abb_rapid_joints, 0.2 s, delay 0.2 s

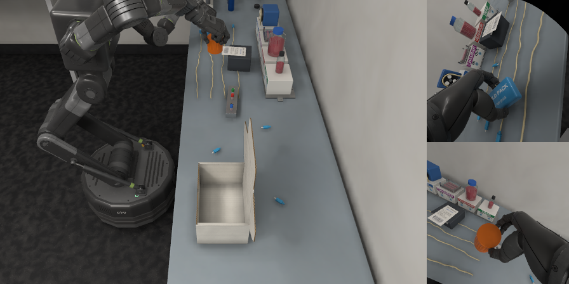R joints 138 28 -126 112 84 -46 92, 490 -46 287, 2 25 -97, 100 0 2, 43, tips 15 18 124, 24 81 126, 6 71 124, -10 43 56, -22 42 51. L joints 34 13 45 92 25 -107 -84, 464 476 53, 18 19 -97, -72 69 0, 53, tips 15 -13 125, 24 -81 125, 6 -80 125, -10 -42 56, -22 -42 51. Torso joints 287. Base. Camera 476 -1301 1018, 1 69 -72, 100 0 0
T_ROB_R: MoveAbsJ [137.7,28.2,-125.8,111.6,83.9,-45.7,91.9], vmax, fine, tool0;
T_ROB_R: g_MoveTo 43.1;
T_ROB_R: Set_thumb [14.9,17.7,124.3];
T_ROB_R: Set_index [23.8,80.8,125.8];
T_ROB_R: Set_middle [5.8,70.8,124.4];
T_ROB_R: Set_ring [-9.9,43.3,55.7];
T_ROB_R: Set_little [-21.9,42.0,50.9];
T_ROB_L: MoveAbsJ [33.5,13.0,44.7,92.0,25.3,-107.2,-84.3], vmax, fine, tool0;
T_ROB_L: g_MoveTo 52.9;
T_ROB_L: Set_thumb [15.2,-12.5,124.5];
T_ROB_L: Set_index [23.6,-80.5,125.4];
T_ROB_L: Set_middle [6.3,-80.5,125.2];
T_ROB_L: Set_ring [-10.4,-42.1,55.9];
T_ROB_L: Set_little [-22.1,-42.1,50.8];
Set_torso [287.3];
Set_base [0.0,0.0,0.0];

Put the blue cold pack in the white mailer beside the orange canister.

T_ROB_R: MoveAbsJ [137.9,29.0,-125.9,111.9,84.0,-45.6,91.5], vmax, fine, tool0;
T_ROB_R: g_MoveTo 28.5;
T_ROB_R: Set_thumb [17.2,37.6,120.4];
T_ROB_R: Set_index [21.6,63.8,123.0];
T_ROB_R: Set_middle [5.5,66.5,123.2];
T_ROB_R: Set_ring [-9.9,42.8,55.7];
T_ROB_R: Set_little [-21.3,41.1,51.7];
T_ROB_L: MoveAbsJ [33.5,12.7,44.5,92.8,25.1,-107.5,-84.0], vmax, fine, tool0;
T_ROB_L: g_MoveTo 37.9;
T_ROB_L: Set_thumb [16.2,-31.4,122.3];
T_ROB_L: Set_index [22.8,-71.1,124.6];
T_ROB_L: Set_middle [6.1,-70.9,123.3];
T_ROB_L: Set_ring [-10.6,-42.3,55.8];
T_ROB_L: Set_little [-21.7,-42.1,50.6];
Set_base [-4.0,-39.9,-0.1];
